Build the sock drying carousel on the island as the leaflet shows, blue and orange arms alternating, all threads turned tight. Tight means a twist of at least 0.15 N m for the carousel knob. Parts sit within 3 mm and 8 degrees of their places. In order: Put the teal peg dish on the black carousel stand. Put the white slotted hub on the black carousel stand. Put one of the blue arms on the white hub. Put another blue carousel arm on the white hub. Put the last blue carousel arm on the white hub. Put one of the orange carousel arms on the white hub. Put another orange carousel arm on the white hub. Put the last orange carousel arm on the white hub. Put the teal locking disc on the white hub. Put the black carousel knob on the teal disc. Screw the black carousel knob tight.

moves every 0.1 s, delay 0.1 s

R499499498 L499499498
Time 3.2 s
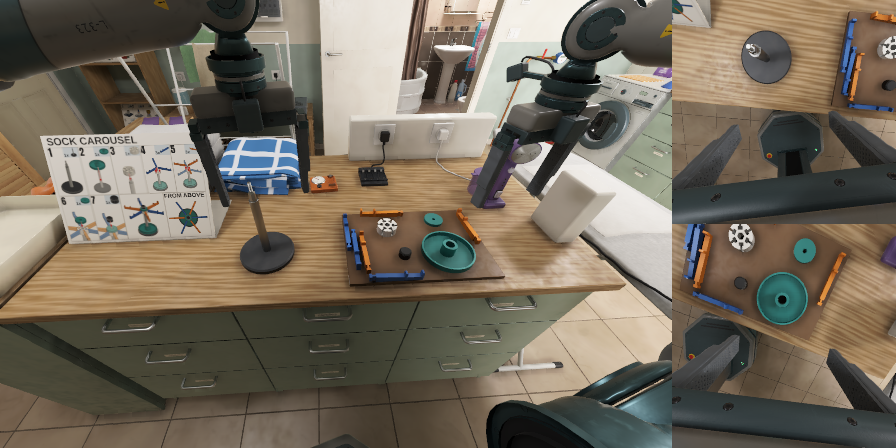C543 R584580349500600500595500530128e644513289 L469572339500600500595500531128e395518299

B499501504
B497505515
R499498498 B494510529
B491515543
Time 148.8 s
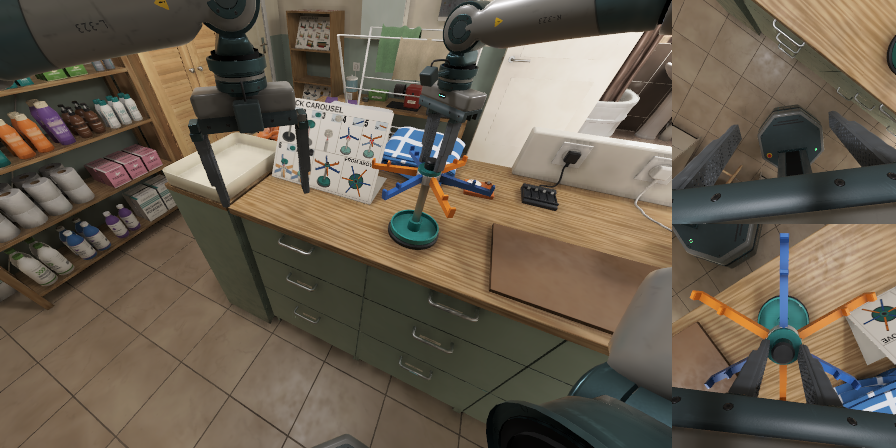C543 R558583387500600500447500585042e611502321 L469572339500600500595500531128e395517299

R499499498500423500500
R499499499500422500500
R500499499500423500500e506518508
R499499499500423500500
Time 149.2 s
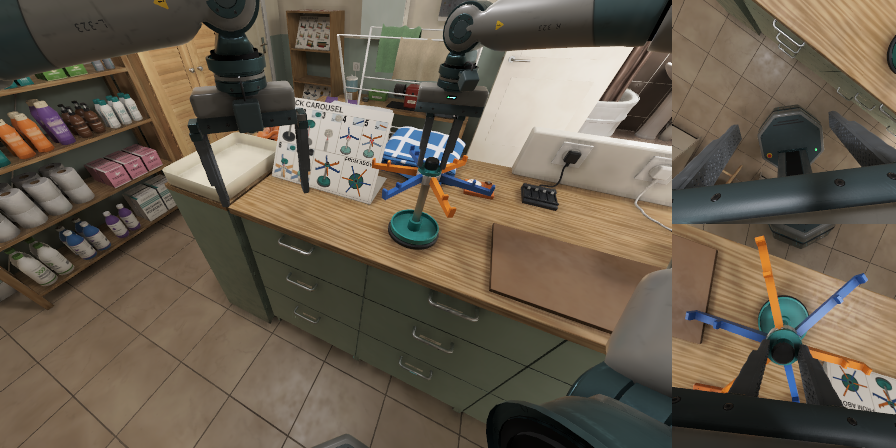C543 R558583387500600500402500518042e614508322 L469572339500600500595500531128e395517299

R499499498500423500500e505518508
R499499498500423500500
R499498498500422500500
R500498498500422500500e502515507
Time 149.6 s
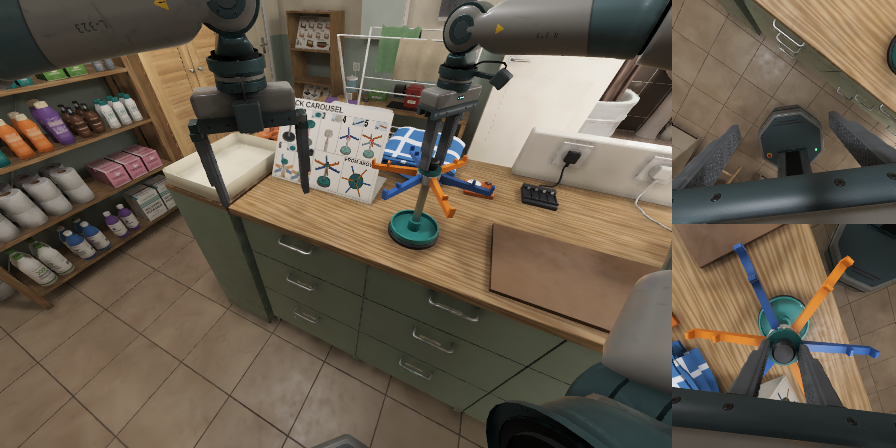C543 R558583387500600500421500439042e616513324 L469572339500600500595500531128e395517299

R500498498500423500500
R500499499500423500500
R499499499500423500500e501514507
R499499499500423500500
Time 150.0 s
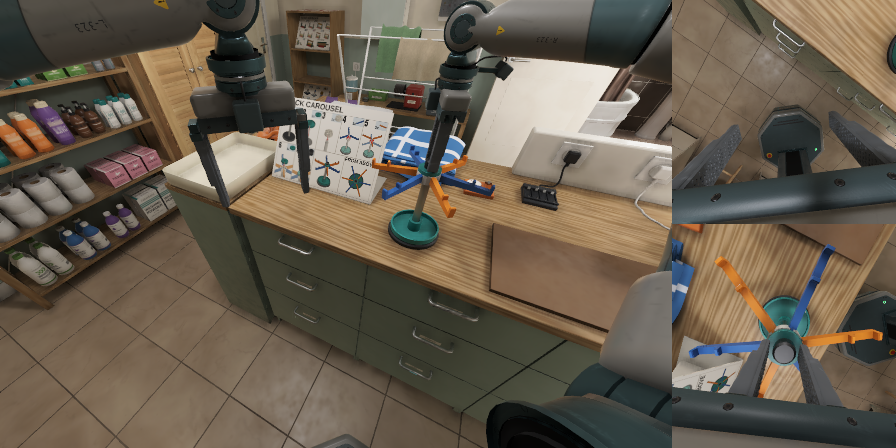C543 R558583387500600500493500400042e618517325 L469572339500600500595500531128e395517299

R499499498500423500500
R499499498500423500500e500511506
R499499498500422500500
R499499498500422500500
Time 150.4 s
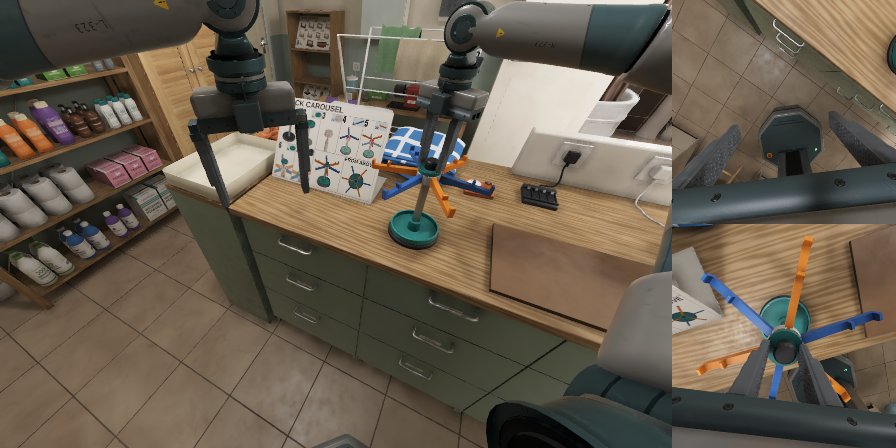C543 R558583387500600500569500428042e619520326 L469572339500600500595500531128e395517299

R500499499500422499500e499511506
R499498499500423499500
R499499499500427500500
R499499499500446500500
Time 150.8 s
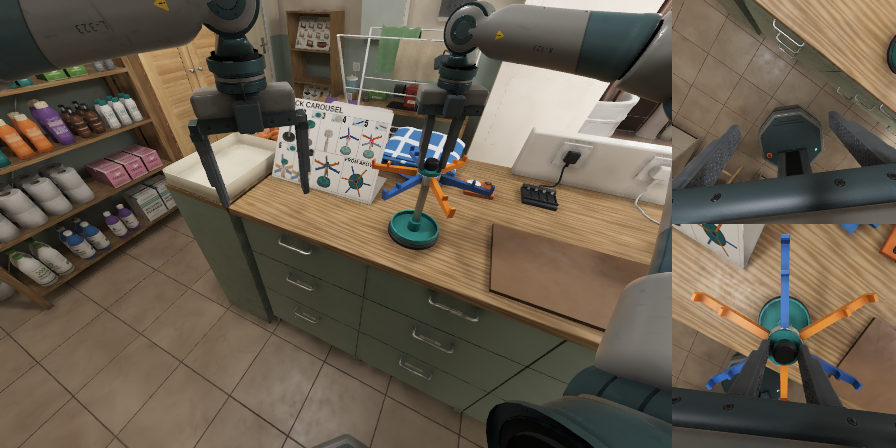C543 R558583387500600500600500503042e619523328 L469572339500600500595500531128e395517299

hold
R500499498
R500499498500495500460
R500499498500498500460
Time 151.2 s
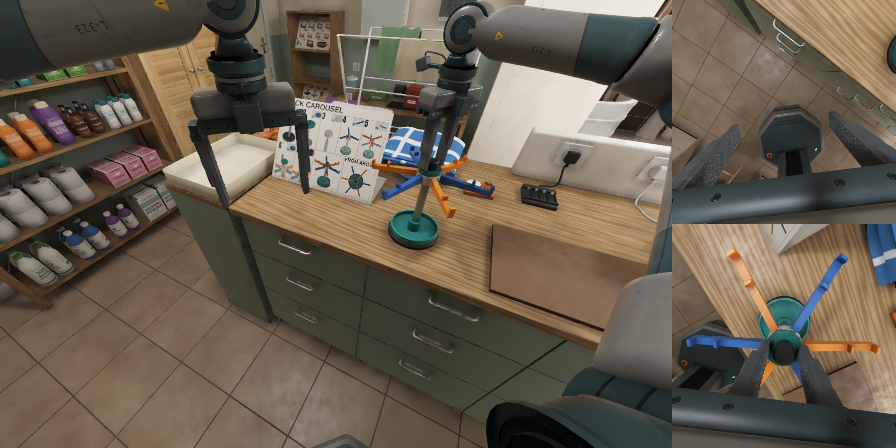C543 R558583387500600500588500547042e619524328 L469572339500600500595500531128e395517299

R499499498500499500469
hold
hold
hold
R499499498500523500500
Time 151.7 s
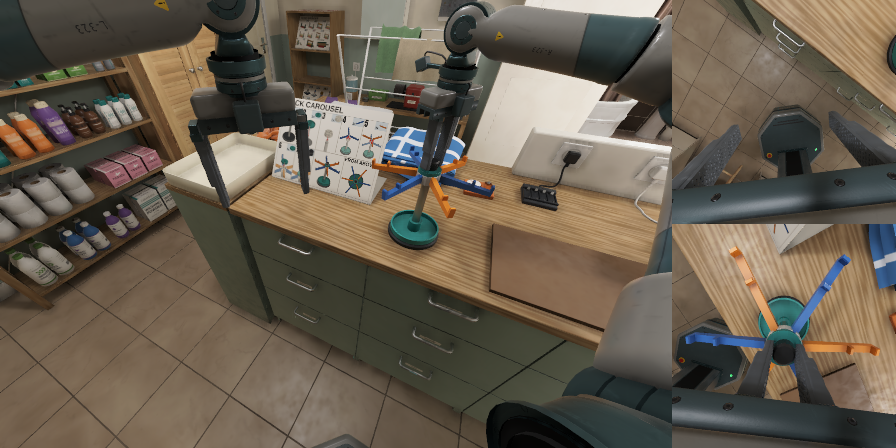C543 R558583387500600500587500549031e619524328 L469572339500600500595500531128e395517299

R499499498500546500500
R499498498500564500500
R499498498500571500500e495491499
R499498498500574500500
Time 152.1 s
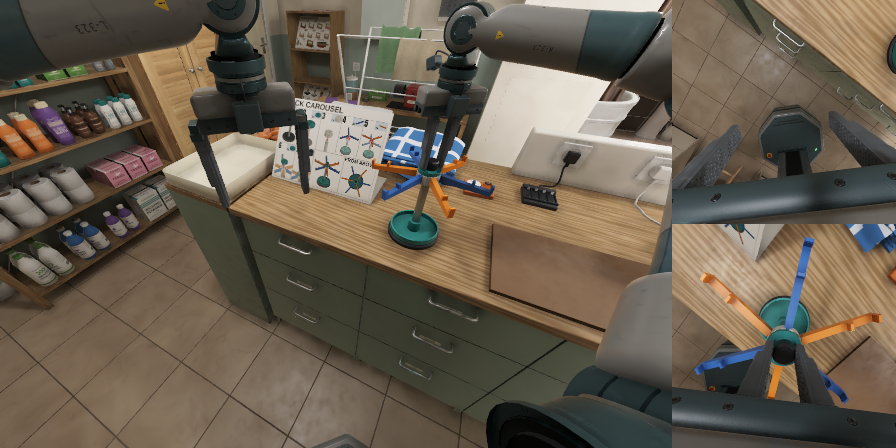C543 R558583387500600500600500505031e619522327 L469572339500600500595500531128e395517299

R499498498500575500500e495492500
R498498498500576500500
R498498498500576500500
R498498498500576500500e494489499
